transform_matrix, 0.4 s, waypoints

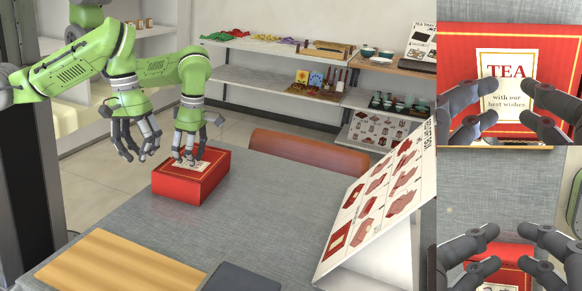R 466 -70 160, 21 2 -98, -97 -8 -21, 16, tips 19 -16 147, 18 16 147, -18 16 146, -18 -16 147. L 497 101 86, -2 0 -100, 8 -100 0, 20, tips 18 18 147, 18 -18 146, -18 -18 147, -18 19 147. Base. Camera 961 -690 551, -39 82 -42, 89 46 6
right matrix: 0.086 -0.974 0.210 0.466 -0.996 -0.084 0.017 -0.070 0.001 -0.210 -0.978 0.160; gripper: 0.016; thumb: 0.019 -0.016 0.147; index: 0.018 0.016 0.147; middle: -0.018 0.016 0.146; ring: -0.018 -0.016 0.147
left matrix: 0.996 0.085 -0.018 0.497 0.085 -0.996 -0.001 0.101 -0.018 -0.001 -1.000 0.086; gripper: 0.020; thumb: 0.018 0.018 0.147; index: 0.018 -0.018 0.146; middle: -0.018 -0.018 0.147; ring: -0.018 0.019 0.147
base: 0.000 0.000 0.000

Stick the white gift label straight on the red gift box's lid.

right matrix: 0.086 -0.974 0.210 0.465 -0.996 -0.084 0.018 -0.070 0.000 -0.211 -0.978 0.160; ring: -0.018 -0.015 0.147
left matrix: 0.994 0.087 0.073 0.495 0.086 -0.996 0.014 0.096 0.074 -0.008 -0.997 0.075; index: 0.018 -0.018 0.147; middle: -0.018 -0.019 0.147; ring: -0.018 0.018 0.147
